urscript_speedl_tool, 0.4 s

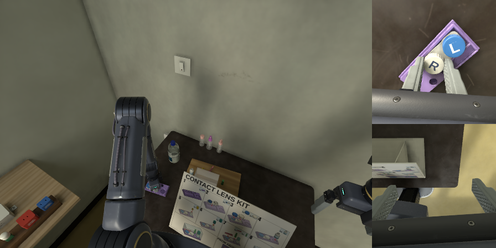R 401 470 141, 0 100 0, 91 0 -40, 110. L -164 852 410, 0 100 0, -33 0 94, 29. Base. Camera 1590, 0 69 72, 100 0 0

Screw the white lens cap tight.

speedl(in_tool([0.001, 0.000, 0.000, 0.00, 0.00, 0.00]), a=5) # right
rq_move(0) # right
speedl(in_tool([0.002, 0.003, 0.000, 0.00, 0.00, 1.77]), a=5) # left
rq_move(255) # left
set_base([0.000, 0.000, 0.000])
